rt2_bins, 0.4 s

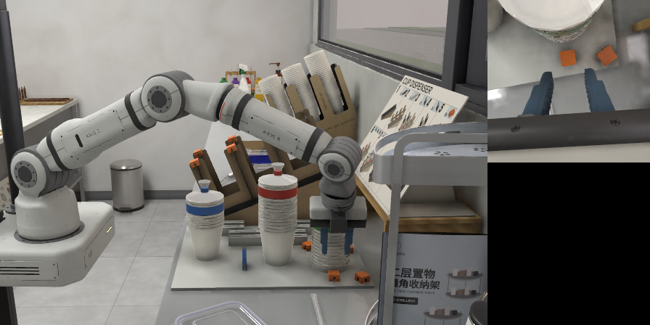R 744 -155 95, 3 31 -95, 100 -6 2, 36. Camera 602 -1214 573, -5 96 -26, 100 5 -1

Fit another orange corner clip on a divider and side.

0 128 134 109 129 130 127 171
